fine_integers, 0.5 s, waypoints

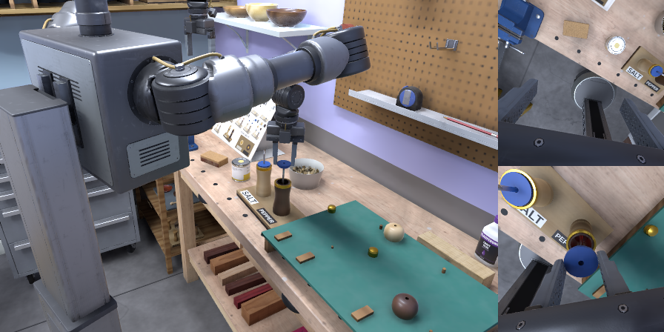R 515 -139 211, 0 0 -100, 58 -81 0, 42. L 555 290 468, 0 0 -100, 0 -100 0, 110. Base. Camera -319 -783 725, 65 61 -45, 69 -72 1
51493,-13897,21061,29898,9615,-32,4242,55455,28969,46789,31413,2,1,11000,0,0,0

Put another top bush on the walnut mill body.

51454,-13894,15708,29901,9628,-26,3243,55464,28978,46780,31411,-2,1,11000,-2,-1,2
